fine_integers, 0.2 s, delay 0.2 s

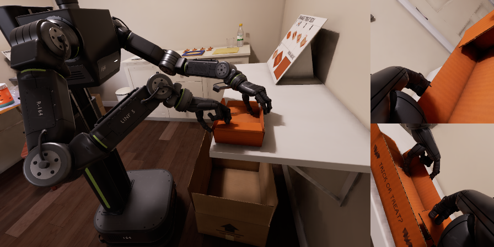R 495 -231 874, 35 -15 -93, 91 29 29, 45, tips 11 17 104, 19 75 105, 5 74 105, -8 34 53, -18 33 48. L 652 -123 848, 30 -35 -89, -51 73 -46, 50, tips 13 -9 104, 20 -72 105, 5 -72 106, -8 -33 55, -18 -33 50. Base. Camera 462 -683 1169, -11 85 -52, 99 5 -13
49487,-23055,87415,16723,21967,1272,4481,1096,1693,10412,1894,7498,10491,477,7369,10499,-836,3441,5303,-1792,3292,4825,65226,-12312,84826,-8779,27472,-6451,5048,1276,-861,10446,1999,-7167,10508,541,-7172,10553,-820,-3306,5491,-1758,-3254,5050,0,0,0

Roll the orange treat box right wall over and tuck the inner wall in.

51023,-22343,87123,17995,20816,802,4061,1376,2038,10414,1890,7439,10492,478,7213,10500,-842,3458,5294,-1767,3291,4819,64937,-12394,83483,-7920,27108,-7025,5514,1076,-187,10445,2063,-6687,10520,621,-7195,10602,-773,-3330,5613,-1718,-3257,5054,5,0,0
